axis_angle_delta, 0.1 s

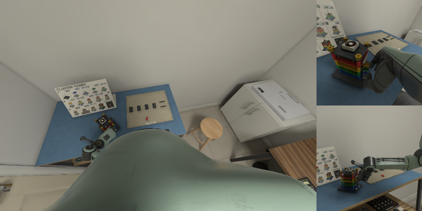R 442 334 79, 39 27 -88, 57 -82 0, 8, tips 22 37 128, 24 76 130, 8 53 89, -13 48 79. Base. Camera 96 -15 941, 52 -11 -85, -20 -98 0

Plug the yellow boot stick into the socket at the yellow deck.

position: -0.9 -0.7 0.0; rotation: 0.14 0.25 0.96 0.2; gripper: 0.9; thumb: 0.0 0.0 0.0; index: -0.1 0.1 0.0; middle: 0.0 0.0 -0.1; ring: 0.0 0.0 0.0
base: 0.0 0.0 0.0
